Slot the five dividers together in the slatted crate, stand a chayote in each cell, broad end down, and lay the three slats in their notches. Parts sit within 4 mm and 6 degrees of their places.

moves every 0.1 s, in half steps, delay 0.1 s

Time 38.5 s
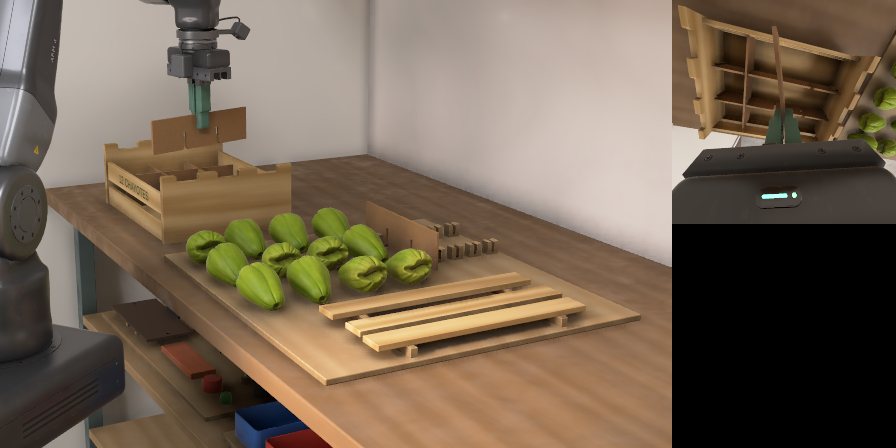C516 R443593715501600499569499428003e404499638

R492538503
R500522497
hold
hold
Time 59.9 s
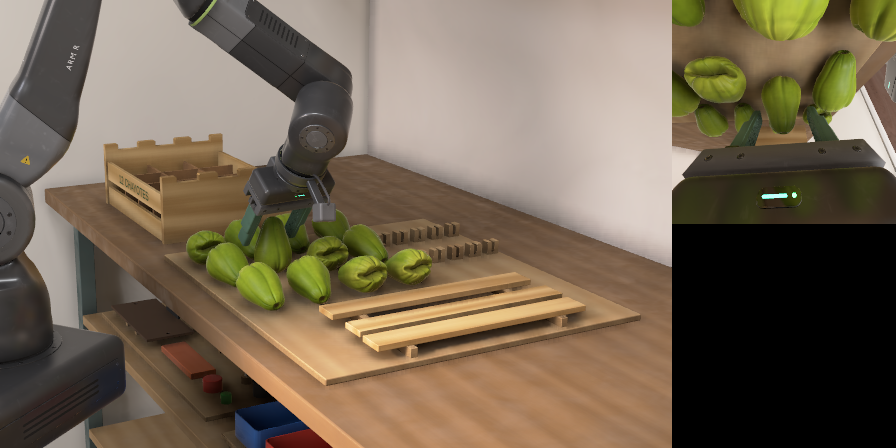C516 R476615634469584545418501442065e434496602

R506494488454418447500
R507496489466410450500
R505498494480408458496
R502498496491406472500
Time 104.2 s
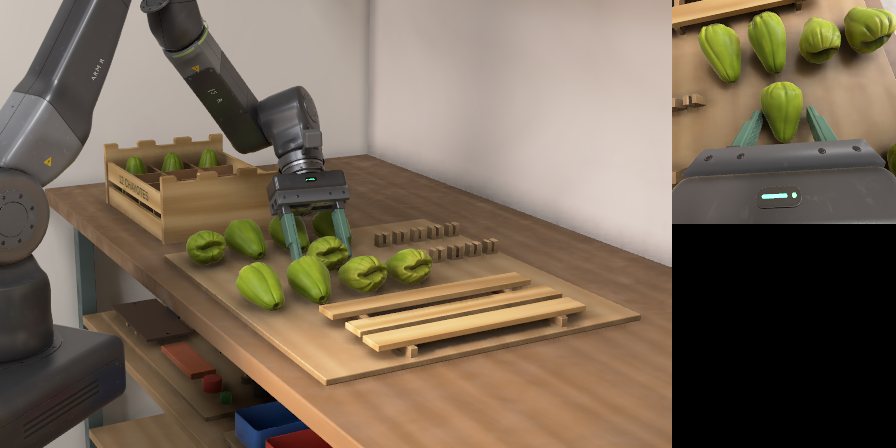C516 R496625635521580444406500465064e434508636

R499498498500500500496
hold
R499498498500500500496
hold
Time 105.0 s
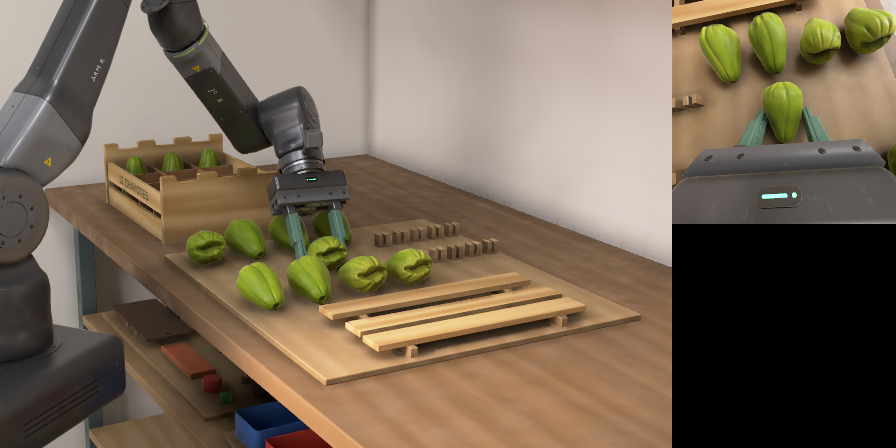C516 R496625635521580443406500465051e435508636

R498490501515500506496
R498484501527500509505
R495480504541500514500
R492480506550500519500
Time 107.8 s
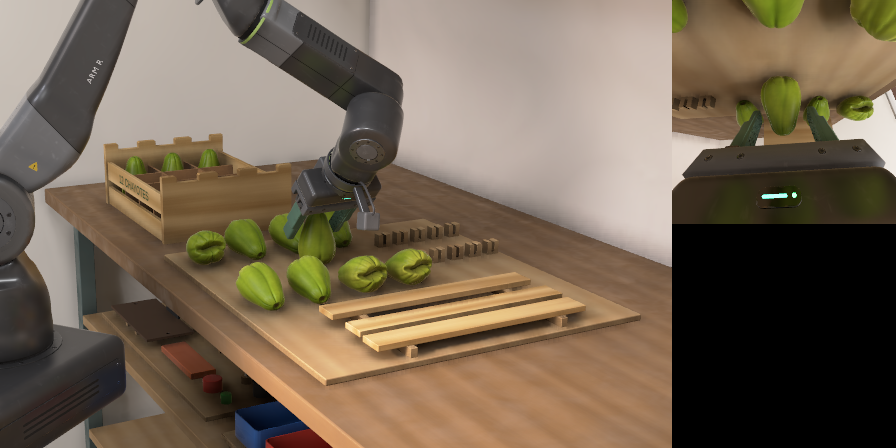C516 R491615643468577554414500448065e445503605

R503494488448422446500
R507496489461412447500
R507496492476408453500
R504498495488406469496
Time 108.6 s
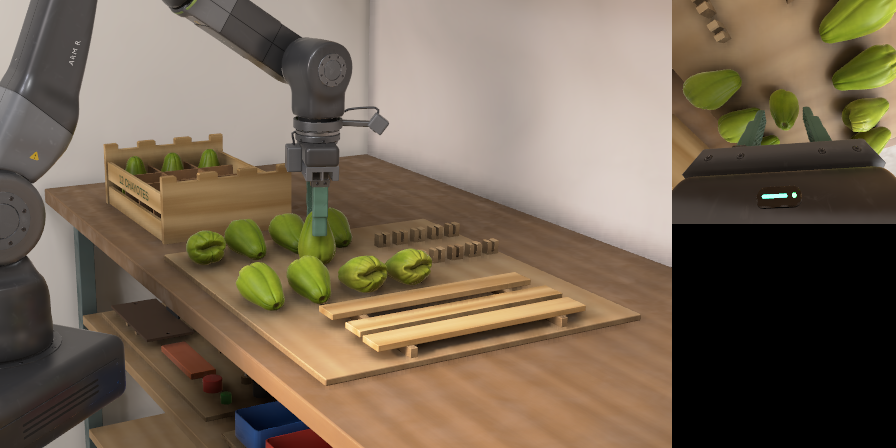C516 R493615640500600500520500402053e427496615

R497502500500468500500
R497500500500486500500
R497500500500496500500
hold
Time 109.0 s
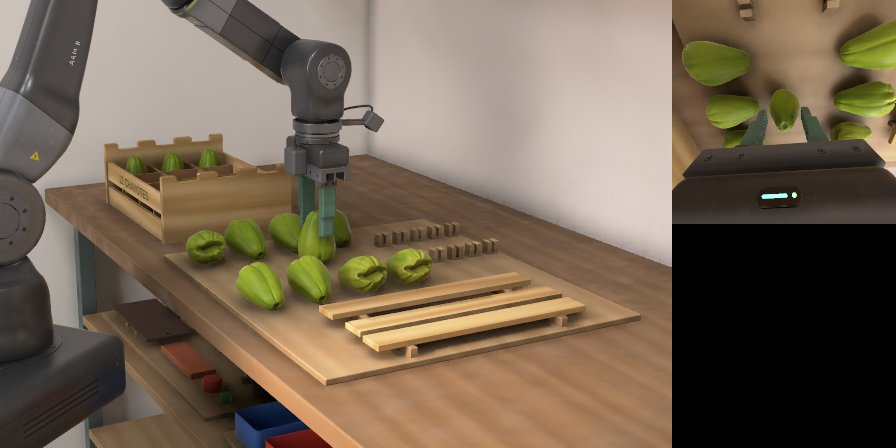C516 R493615640500600500546500411048e427496615

hold
R499498498500500500496
hold
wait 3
R497500500500500500496
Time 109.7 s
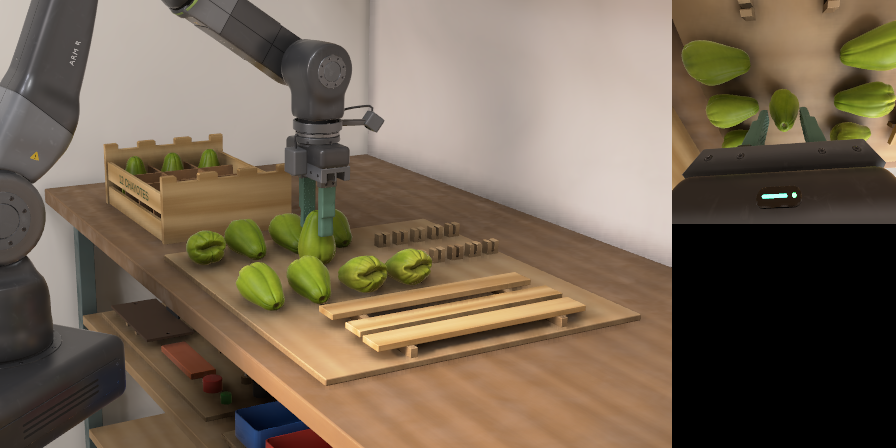C516 R493615640500600500546500411044e427496615

hold
R497498500500500500496
hold
R499498498500500500496
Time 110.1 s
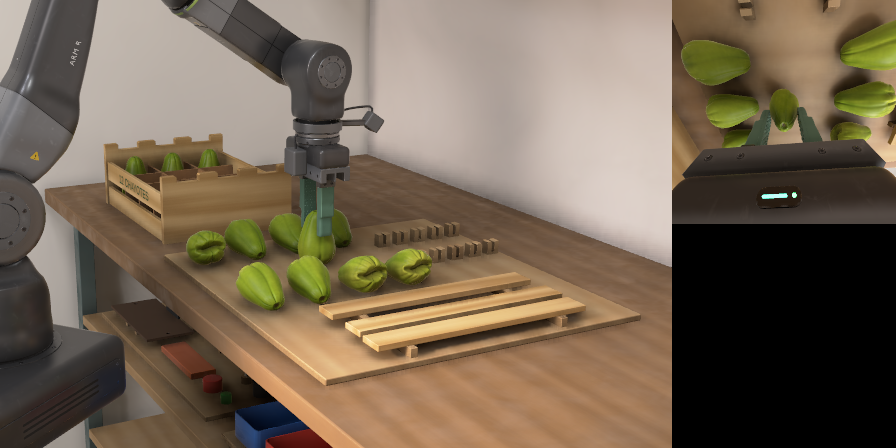C516 R493615640499600500546500411038e427496615

hold
R497498500500500500496
R498494501500500500505
R497468500
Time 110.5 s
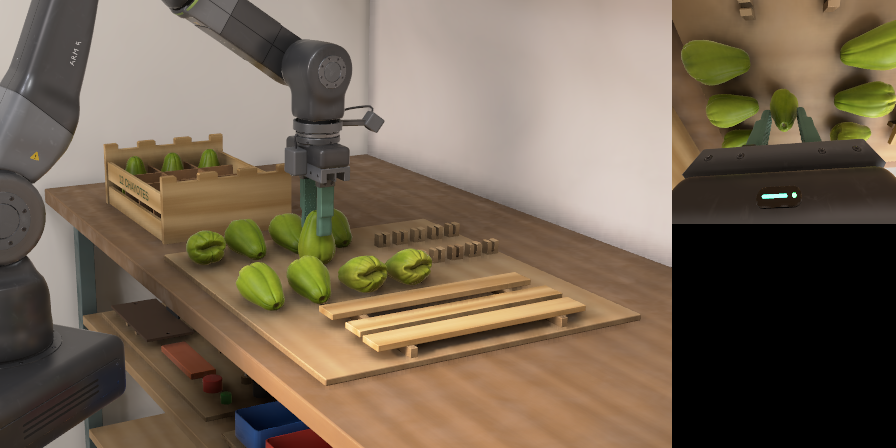C516 R493615640499600500546500411036e427496615

R497436500502498499500
R496402505500484497500
R491386517499468498500
R477396546500452500500
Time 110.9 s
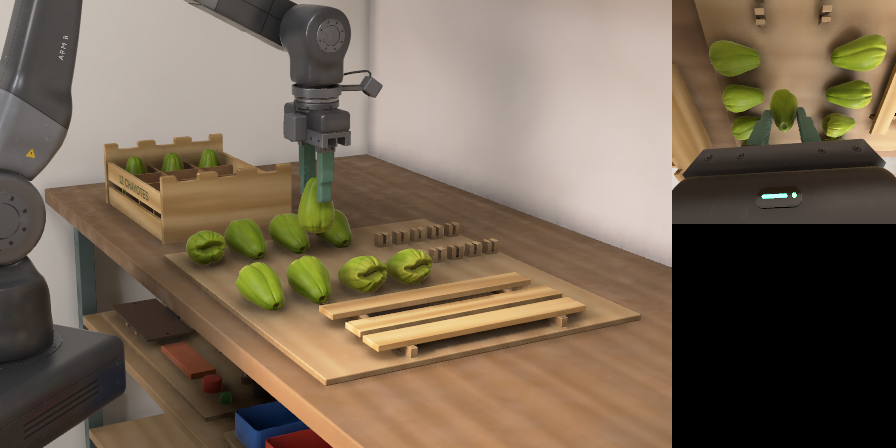C516 R493600641500600500553500415036e421493611

R465424578500440500500
R454458604498440501500
R447484617500446500500
R445498621501448502500
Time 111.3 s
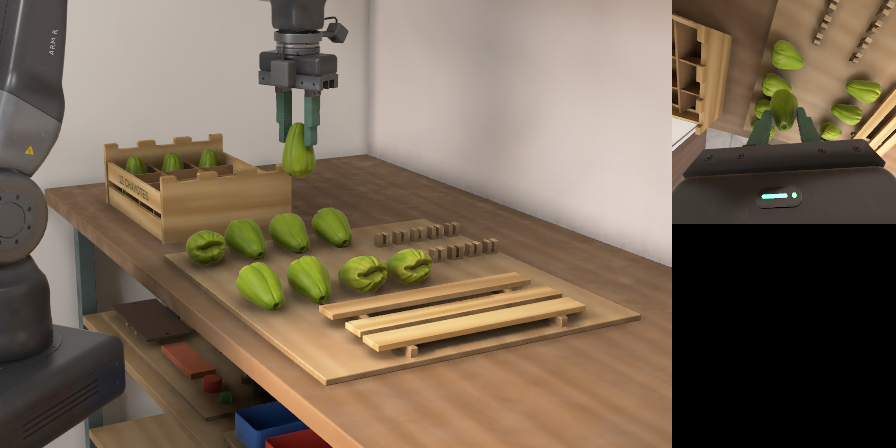C516 R485586659500600499583499444036e413491612

R445502621501448502500
R446502620501450502500
R446502620503450500500
R445502621503450500500
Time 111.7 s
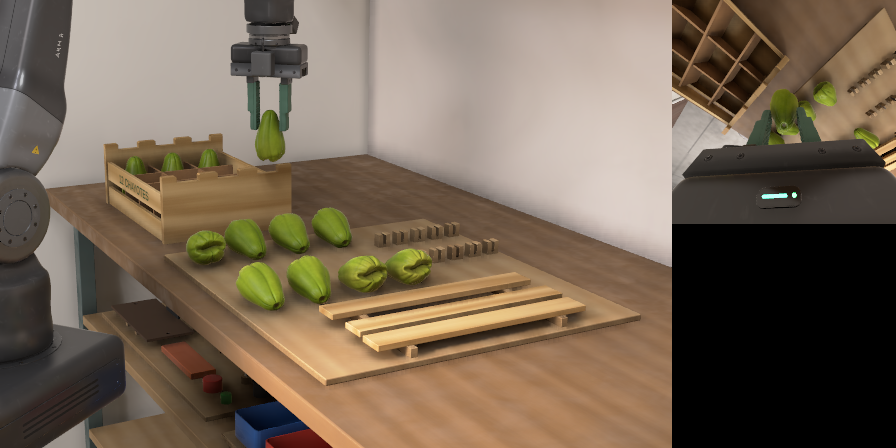C516 R474586685500600499598500480036e413494622

R445502621502450499500
R445502621502450499500
R445500619501450502500
R450500612501452502500
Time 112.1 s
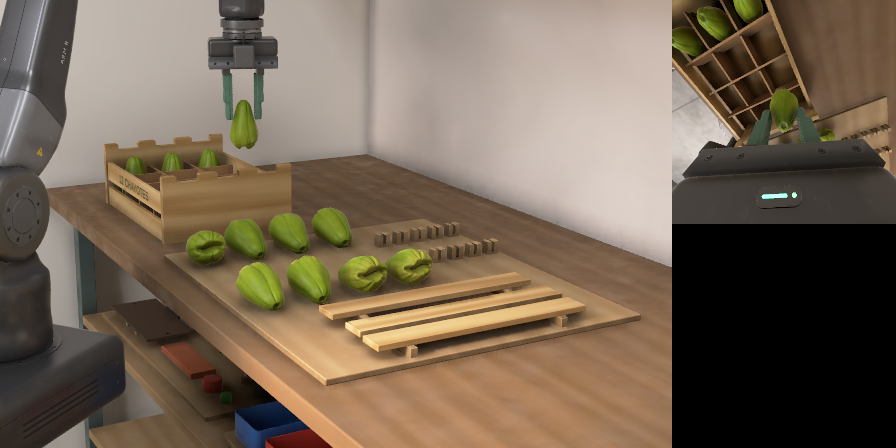C516 R462586711500600499598500517036e411499637

R455502601503456500500
R466502574503468500500
R479498544500480500500
R492498519
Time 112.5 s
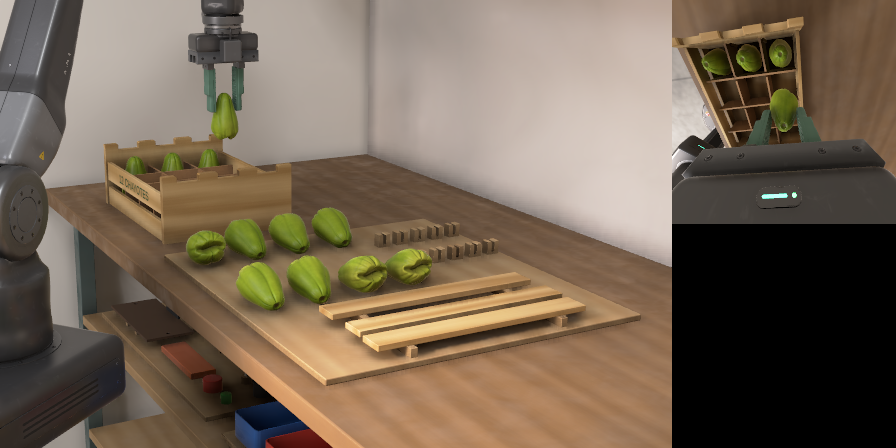C516 R453587731500600500590500544036e410507650

hold
hold
hold
hold
hold
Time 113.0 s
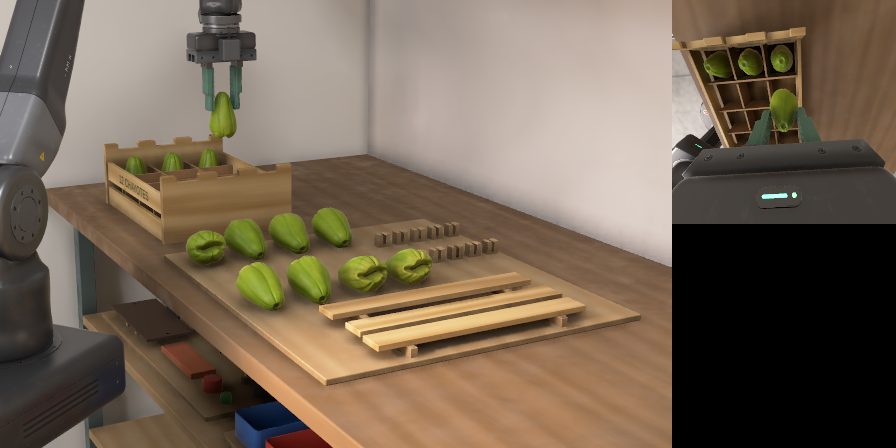C516 R453587732500600499589500546036e410508652

hold
R500498497
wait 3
R500524497
R502550496503498500500
R502564496
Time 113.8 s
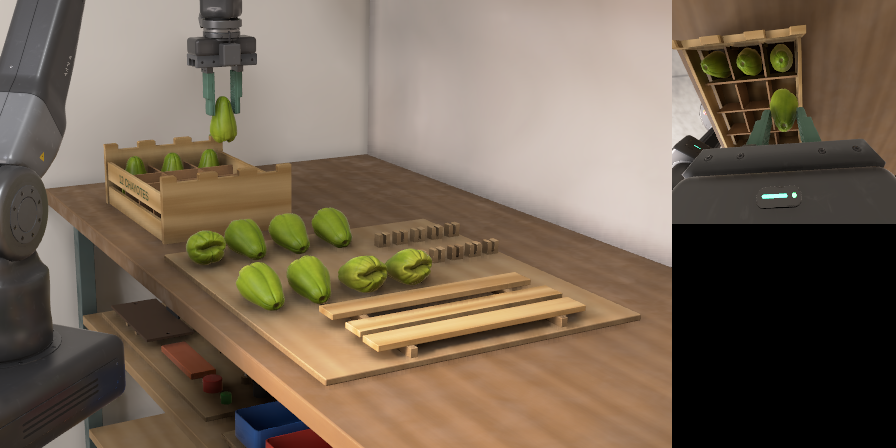C516 R453591732500600500589500546036e410509653

R499562496
R498562497
R499560498
R500554497
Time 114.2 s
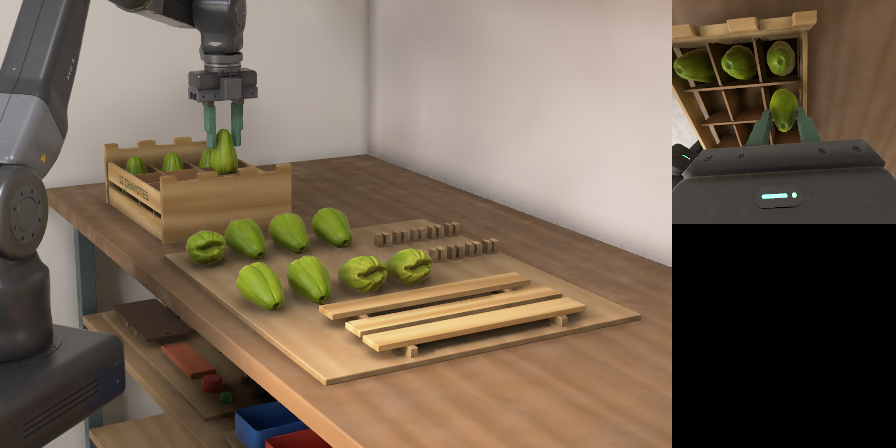C516 R453605732500600500588500547036e411511655

R500544497
R499534498
R499524498500500500510
R499512498500500500508
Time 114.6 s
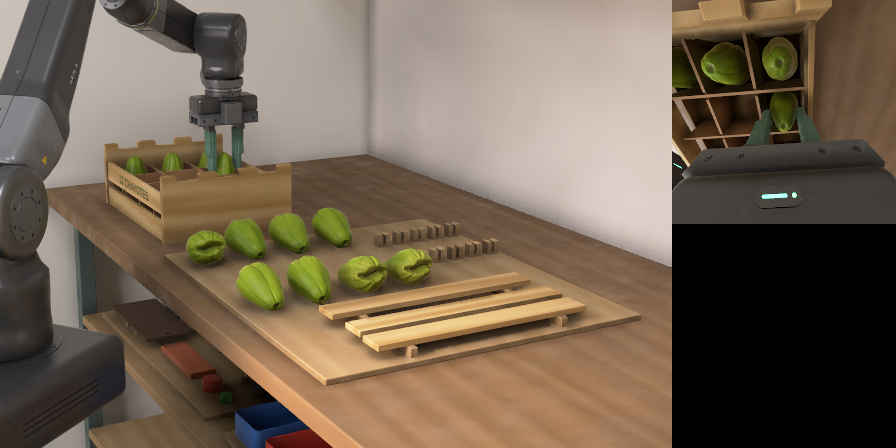C516 R453614732500600500588500547036e412514659

hold
hold
hold
hold
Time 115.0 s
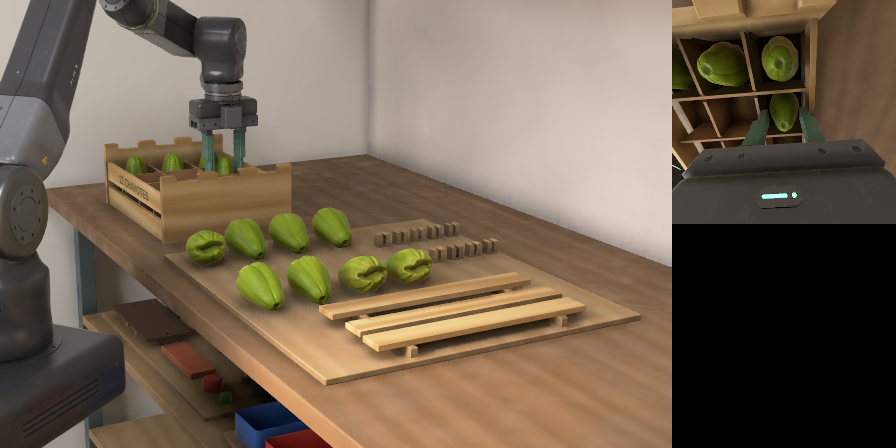C516 R453615732500600500588500547044e412515659

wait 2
R500468497
R501434494
R503410475504500502500
R508408448508500504520
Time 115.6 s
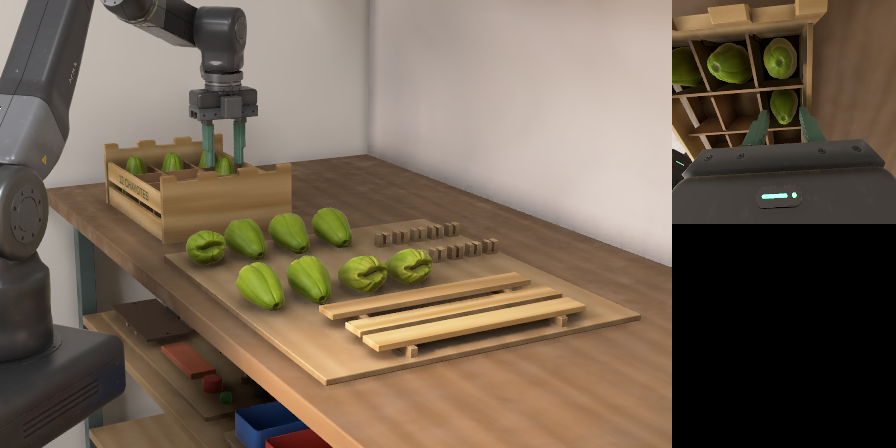C516 R453609731500600501588500547044e412512657

R518436412508500504500
R522476384508498504500
R523498373508498504500
R522502372506500505500
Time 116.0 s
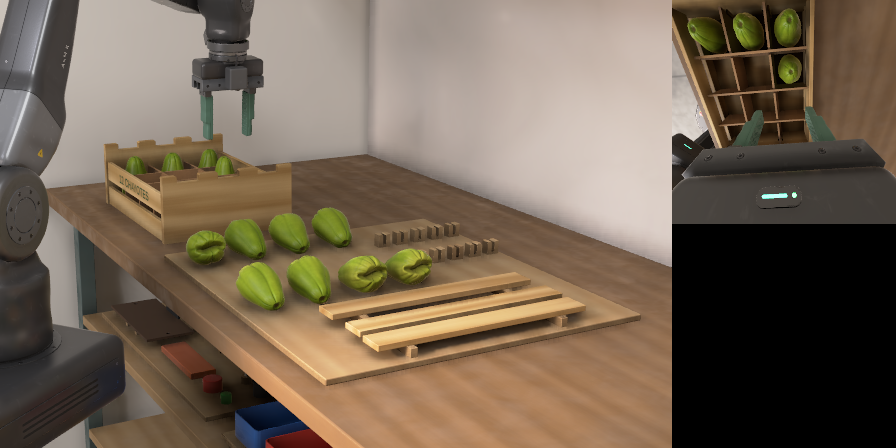C516 R456596714497600507588500547064e411501640

R522502372506500505500
R525502372505498504500
R525502372507498502500
R522502372508500504500
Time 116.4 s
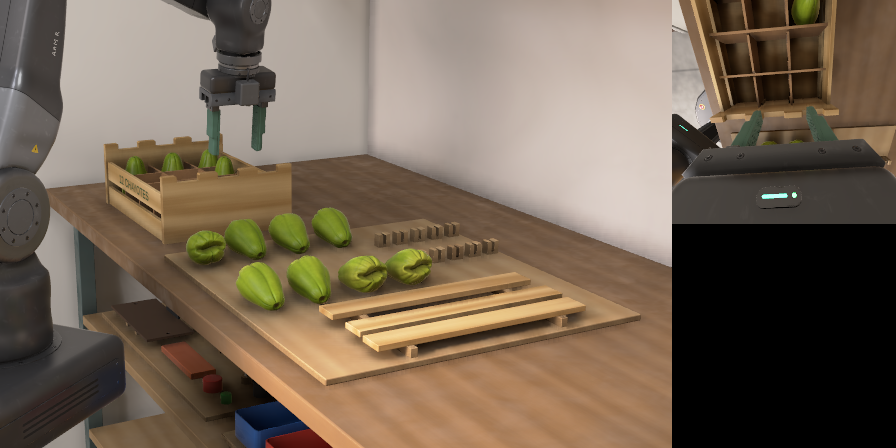C516 R462597687494599512588500548064e409493621

R522502372506500505500
R523502373505498504500
R523502373505498504500
R522502372505500504500
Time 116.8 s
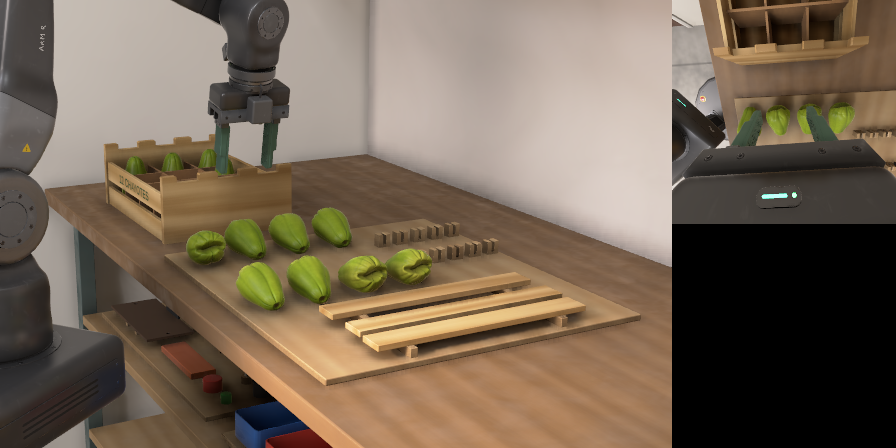C516 R467597659490598518587500549064e407489607

R523502370505500504500
R525502372505498504500
R523502373506498505500
R523502373506498505500
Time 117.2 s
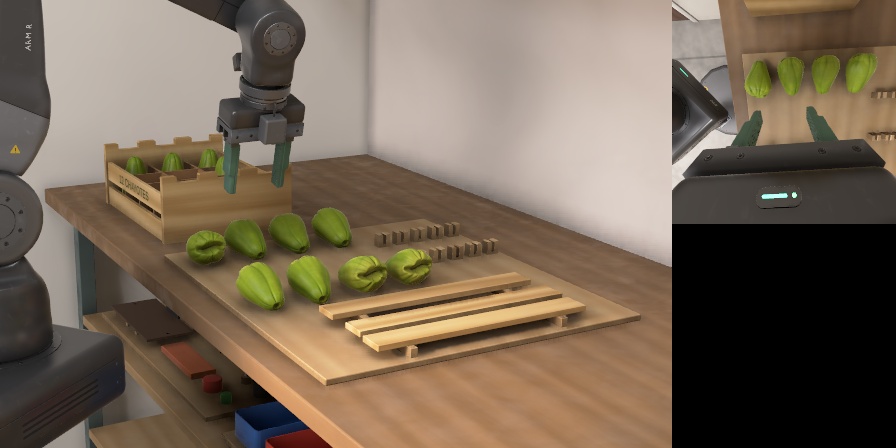C516 R472598632487596524587499549064e405488598

R525504372505498504500
R526506374505500504500
R524516380504500505500
R520528396504498505500
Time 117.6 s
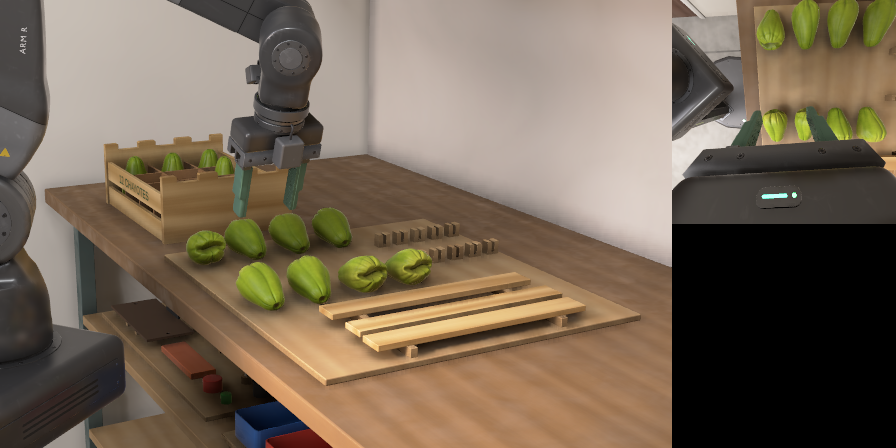C516 R477599604484594529587499550064e411488593

R513536432504498505500
R505538468502498503500
R501524492
R500508500500500500500
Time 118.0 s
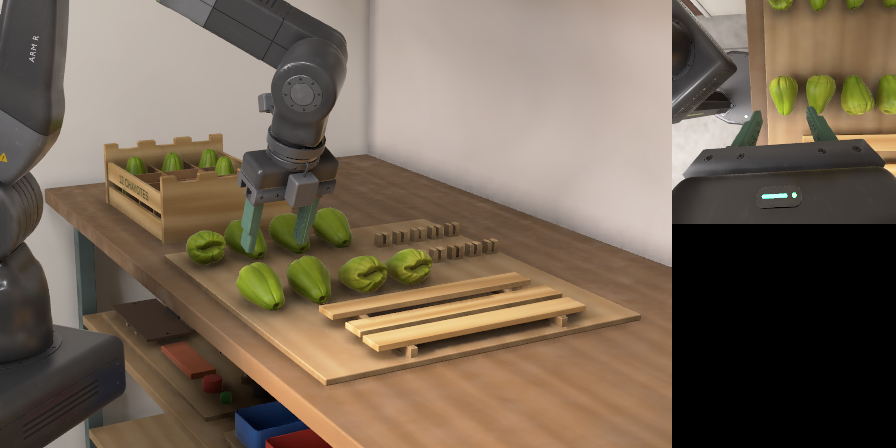C516 R480606589481593533586500551064e422491588

R498500501
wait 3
R500500503
R498500504
hold
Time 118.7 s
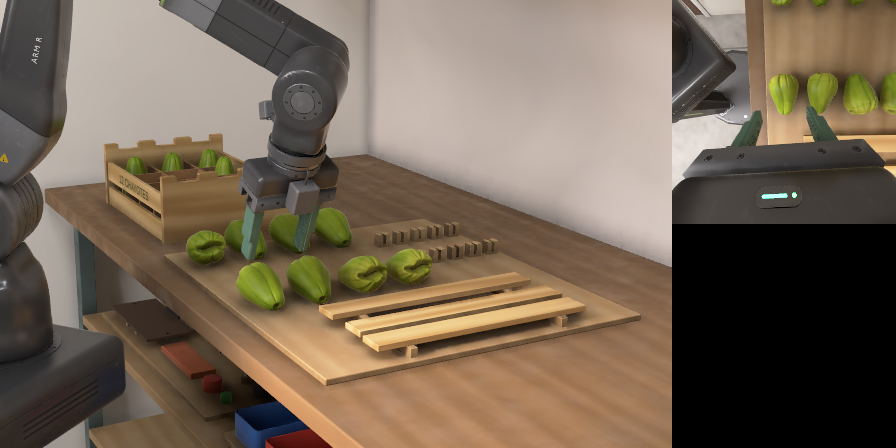C516 R480607588481592533586500551064e423491588

hold
R498498501
hold
R496510505504500502500
R493530513509500505500
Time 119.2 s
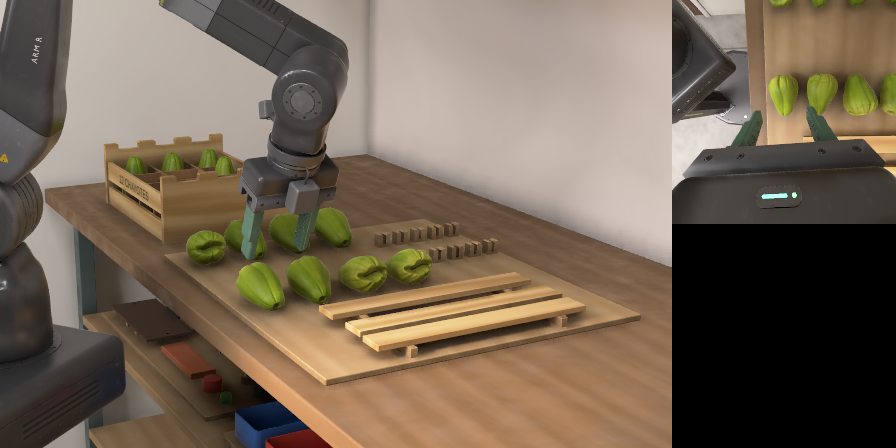C516 R480607589481592533586500551064e423491588

R491546517515502509500
R488550520519502511500
R488550520519500511500
R489548519517500509500
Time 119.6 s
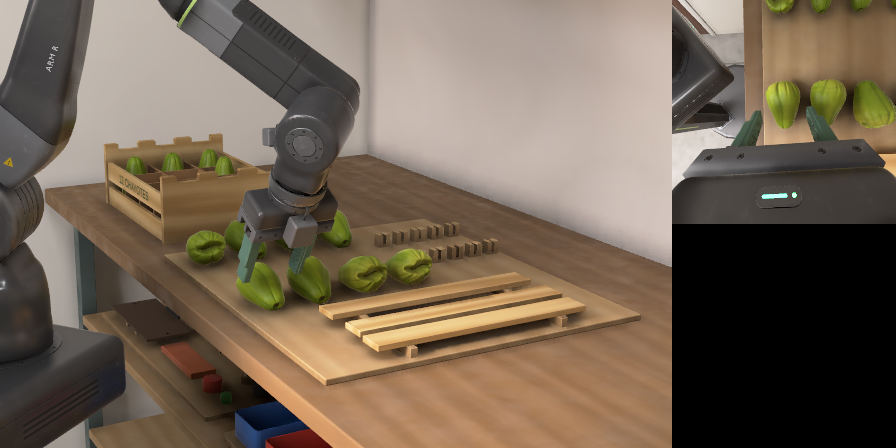C516 R478617593475586544587500550064e432495587

R489540516516502508500
R493526511511502504500
R495514506505500504496
hold
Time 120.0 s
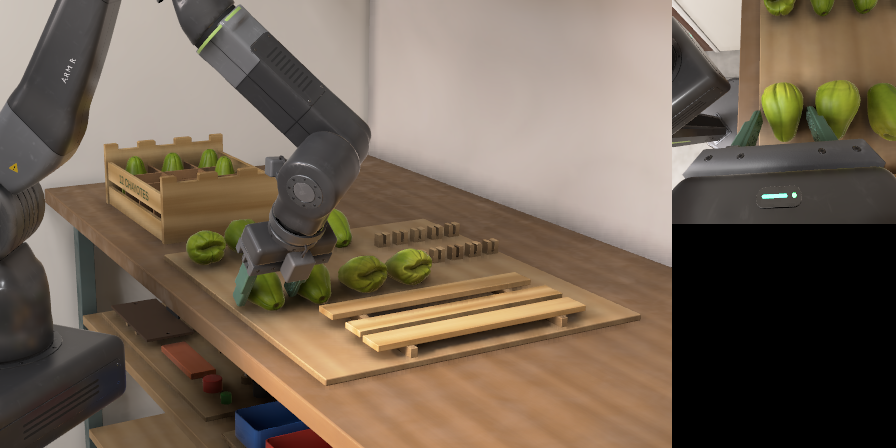C516 R476624595471580552587500549064e443500584

hold
hold
hold
hold
hold
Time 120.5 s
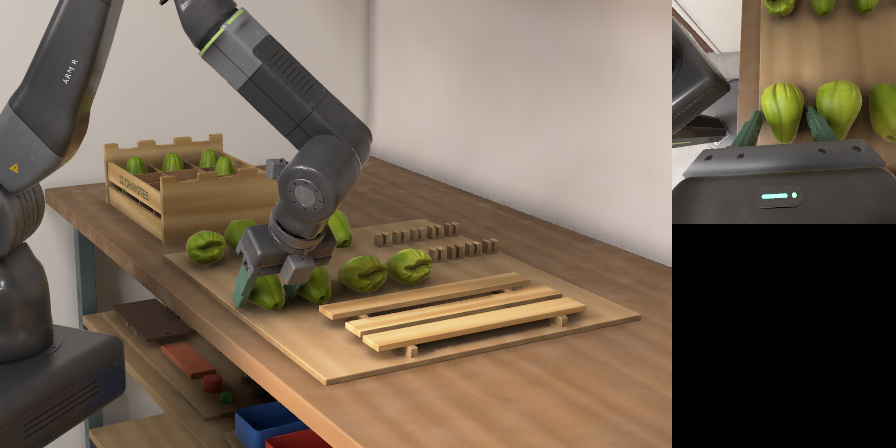C516 R476625596470580552587500550064e444501584

R500500500500500500496
hold
R498498501500500500496
hold
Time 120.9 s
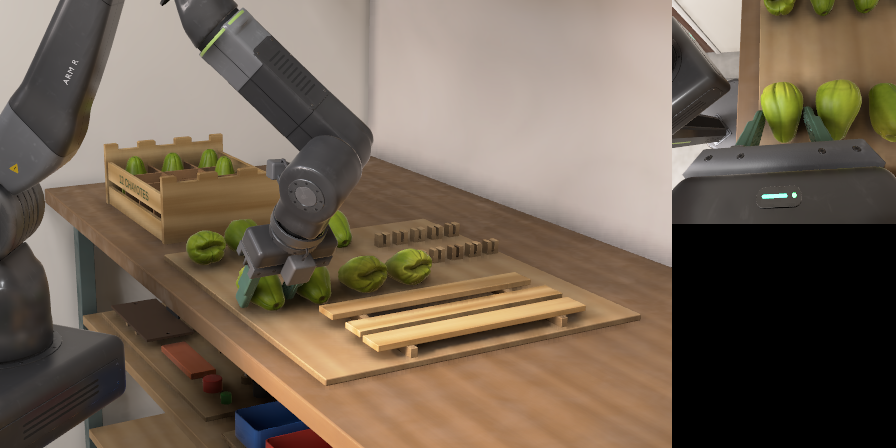C516 R476625596470580552587500550056e444501584

R498498501500500500496
R497500500
hold
R498498501498500497496
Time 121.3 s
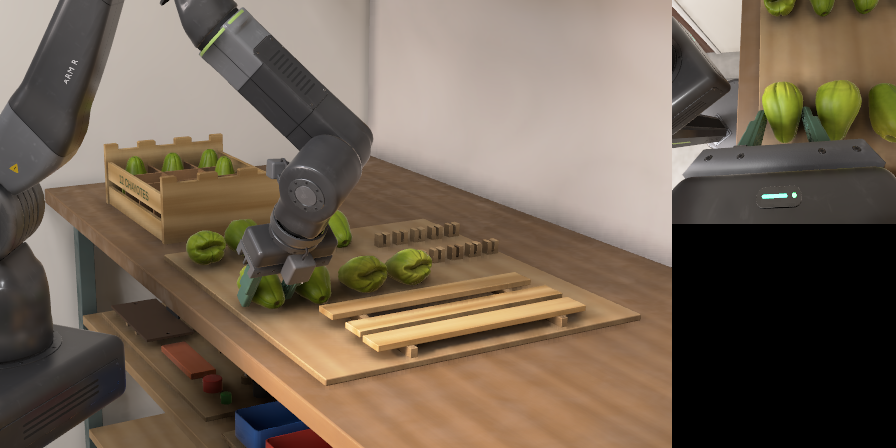C516 R476625596470580552587500550051e444501584

R500494500491500495496
R499488498480500488505
R500482497468500482500
R500480497456500476500
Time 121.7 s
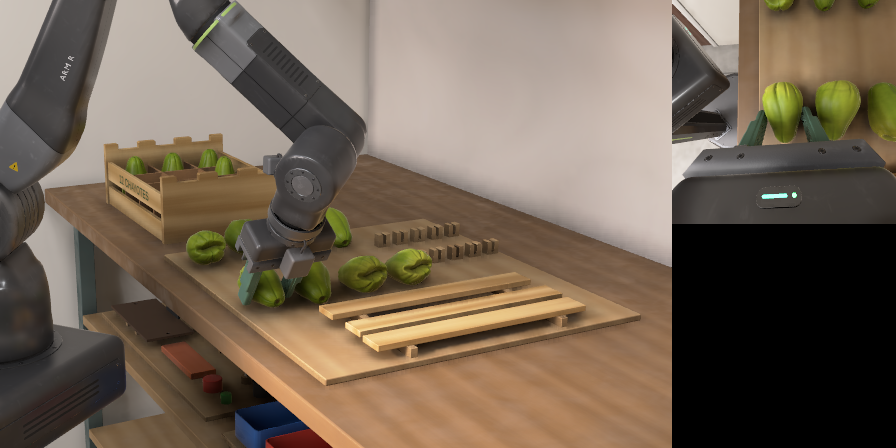C516 R476624595474585546587500550049e439498586

R499482496448500472500
R499484496445502469500
R502484496444502467500
R502484496443502469500
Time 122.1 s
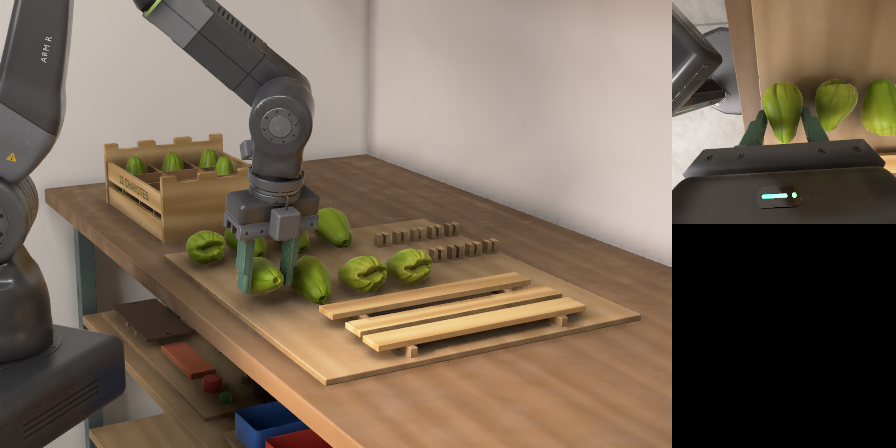C516 R476620594492599513587500549049e421491594

R500484497443502469500
R500486497443502469500
R500486500444502467500
R500488500445502469500
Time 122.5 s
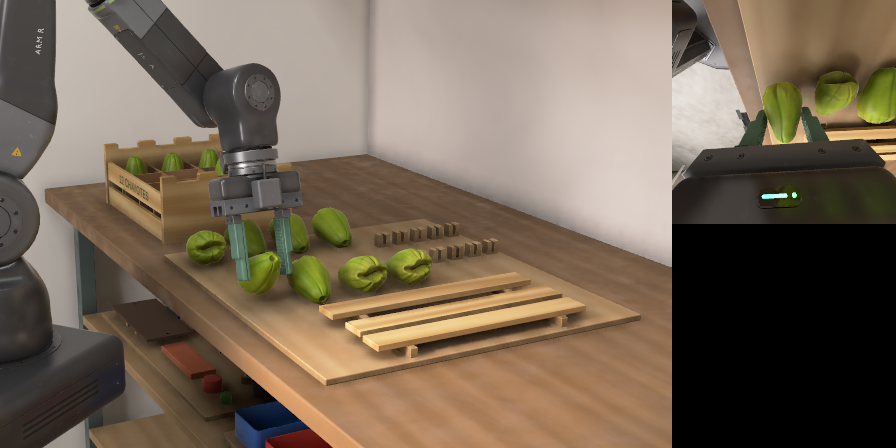C516 R477617593515594470588501548049e413489601

R502490499444502470500
R502496499447502471500
R501502502451500472500
R500506500461500479500
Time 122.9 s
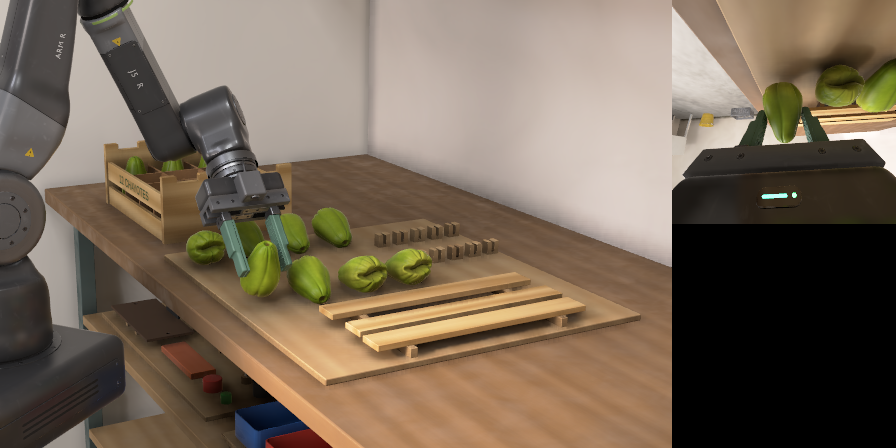C516 R477615593533569436589501546049e421494614

R500506500476500486500
R497502500487500493516
R497500500
hold
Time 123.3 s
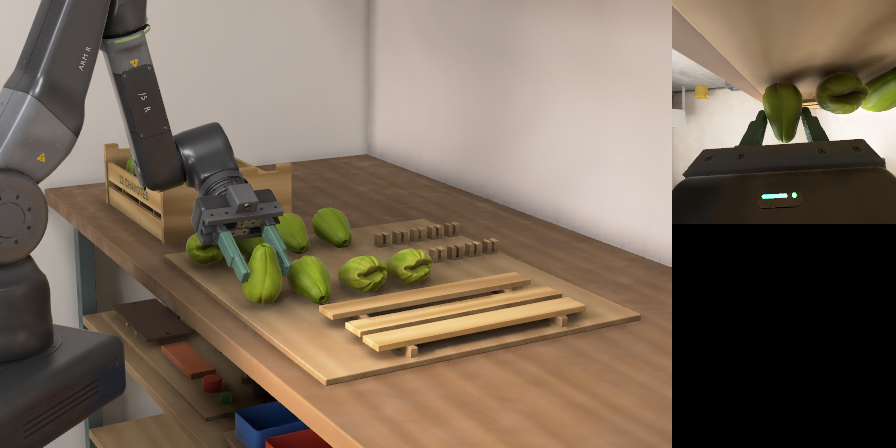C516 R477616594540550423589500546049e430501626

hold
hold
hold
R499498498504500502500
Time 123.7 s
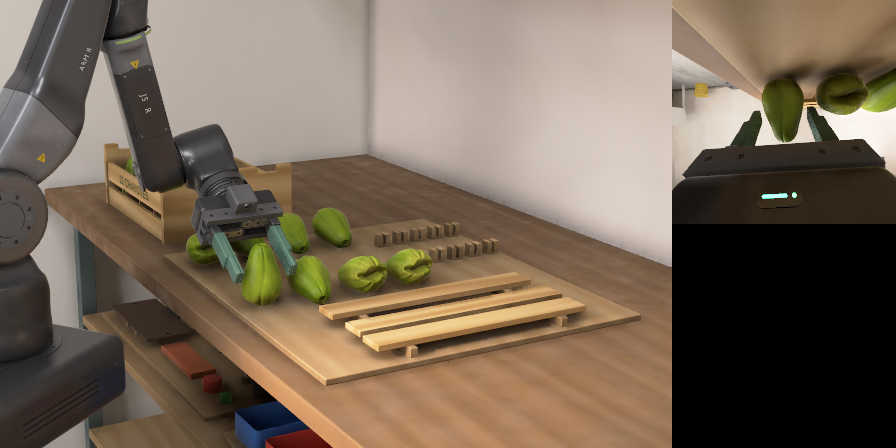C516 R477616594540550423589500546065e430501626

R499496498511500504500
R497496500521502511500
R496496501538504519500
R494494502551514524500
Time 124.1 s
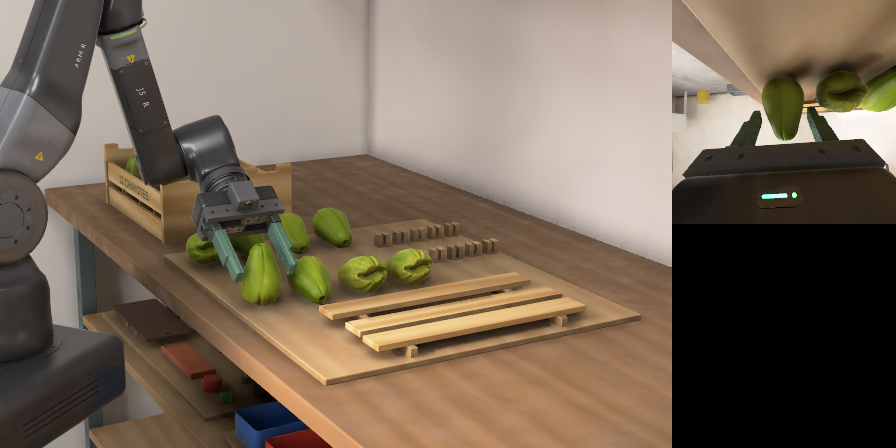C516 R477616594537558427589500546065e427498621

R492492506562528525500
R491494512570548522496
R493494513572568515500
R494496515568582506500
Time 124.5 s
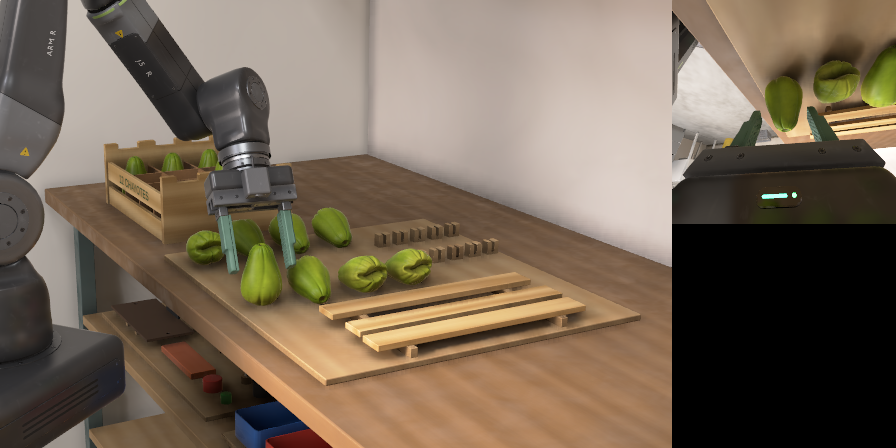C516 R476615595513589456597499526065e415490605

R495496514558590496500
R496496511541594491496
R496498505524594492500
R497502502509588495496
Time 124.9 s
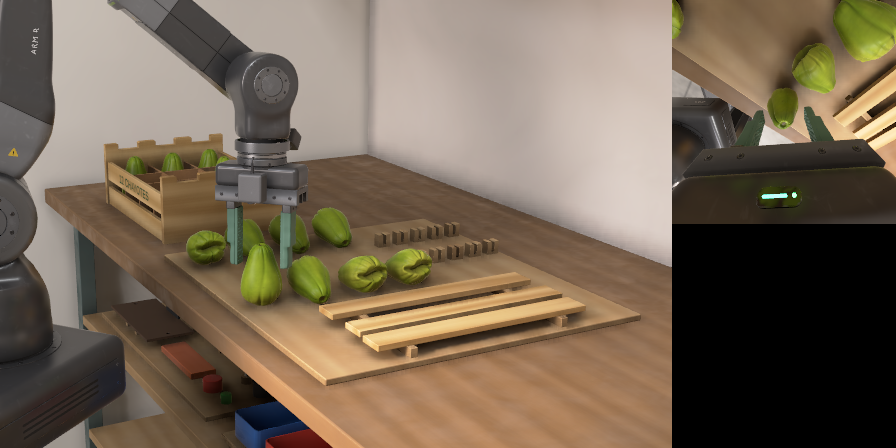C516 R475614597499600495592499461057e412489597

R498504501502580499500
R498502501500564500496
R498502501500542500500
R498502501500522500500
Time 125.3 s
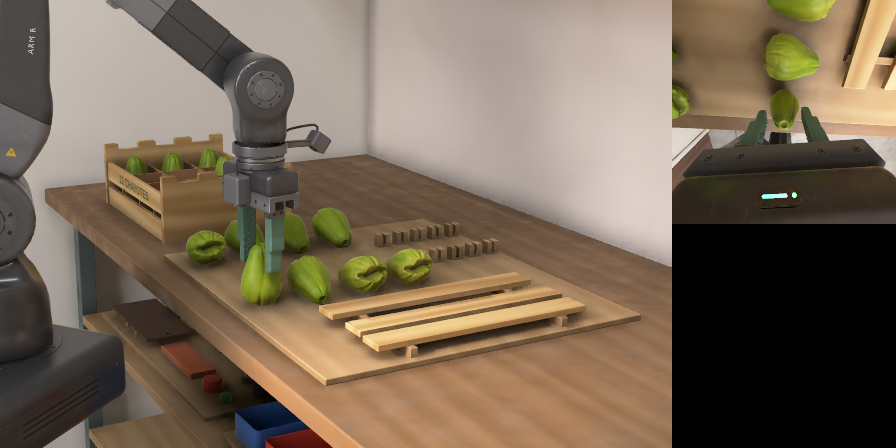C516 R475615597500600500555500416049e412489596

R498502501500508500500
hold
hold
R497498500500500500496
hold
